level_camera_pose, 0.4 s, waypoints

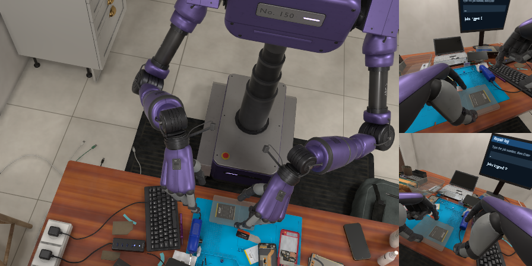R 102 1565 663, 37 93 -7, -17 -1 -99, 62, tips 26 22 217, 26 142 219, 11 76 130, -17 71 116, -37 69 104. L 278 1651 632, -53 85 7, 16 1 99, 59, tips 27 -23 217, 27 -140 219, 11 -77 121, -18 -71 108, -38 -70 97. Camera 1694, 6 85 52, 100 -7 0
R526891416537593493483499401062t500500500i500500500m500500500r500500500l500500500 L569913408447585507516501599059t500500500i500500500m500500500r500500500l500500500

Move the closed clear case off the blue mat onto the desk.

R539896413541591492483499401063t500499500i500501500 L577897409450587507516501599073t500510500i499491500m500501508r500501507l501501507
